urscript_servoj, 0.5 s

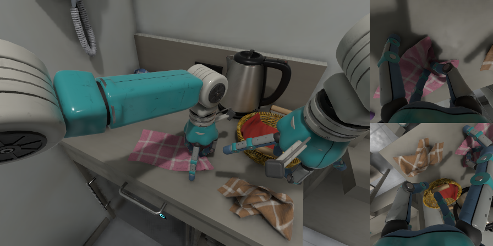R joints 66 38 -90 114 49 -73 94, 384 -107 273, 26 6 -96, 96 6 26, 19, tips 0 -16 123, 96 0 108, 0 16 123, -95 0 110. L joints 44 -2 -40 46 28 -79 127, 473 47 144, 1 0 -100, -8 -100 0, 0, tips 0 6 123, 77 0 121, 0 -8 124, -78 0 121. Torso joints 560. Base. Head 13 41. Camera 158 18 532, 73 16 -66, 22 -98 0
servoj([1.1560, 0.6638, -1.5626, 1.9909, 0.8622, -1.2654, 1.6326]) # right
rq_move(218) # right
set_thumb([0.000, -0.016, 0.123]) # right
set_index([0.096, 0.000, 0.108]) # right
set_middle([0.000, 0.016, 0.123]) # right
set_ring([-0.095, 0.000, 0.110]) # right
servoj([0.7742, -0.0428, -0.7048, 0.7943, 0.4872, -1.3774, 2.2085]) # left
rq_move(254) # left
set_thumb([0.000, 0.006, 0.123]) # left
set_index([0.077, 0.000, 0.121]) # left
set_middle([0.000, -0.008, 0.124]) # left
set_ring([-0.078, 0.000, 0.121]) # left
set_torso([0.560])
set_base([0.000, 0.000, 0.0000])
set_head([0.2185, 0.7212])

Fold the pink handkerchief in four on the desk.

set_ring([-0.097, 0.000, 0.109]) # right
servoj([0.7521, -0.0113, -0.6908, 0.8731, 0.5002, -1.4205, 2.2058]) # left
rq_move(255) # left
set_thumb([0.000, -0.003, 0.118]) # left
set_index([0.076, 0.000, 0.122]) # left
set_middle([0.000, 0.007, 0.115]) # left
set_ring([-0.076, 0.000, 0.122]) # left
set_base([0.000, 0.000, 0.0005])
set_head([0.2207, 0.7221])
